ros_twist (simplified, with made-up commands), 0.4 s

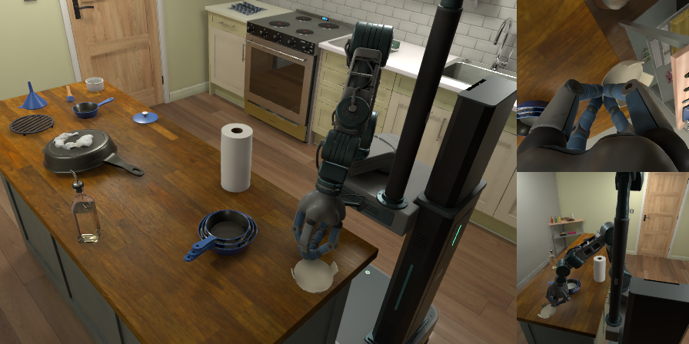R -39 512 118, -6 30 -95, -16 94 30, 3, tips 0 -10 156, 11 0 157, 0 11 156, -10 0 158. Base. Camera -429 1122 818, 57 -60 -56, -70 -71 5

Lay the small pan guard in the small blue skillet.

twist: {linear: {x: 0.000, y: 0.000, z: 0.000}, angular: {x: 0.00, y: 0.00, z: 0.00}}
gripper: {position: 0.000}
thumb: {thumb_x: 0.000, thumb_y: 0.000, thumb_z: 0.000}
index: {index_x: 0.000, index_y: 0.000, index_z: 0.000}
middle: {middle_x: 0.000, middle_y: 0.000, middle_z: 0.000}
ring: {ring_x: 0.000, ring_y: 0.000, ring_z: 0.000}
cmd_vel: {linear: {x: 0.165, y: 0.000}, angular: {z: -0.001}}
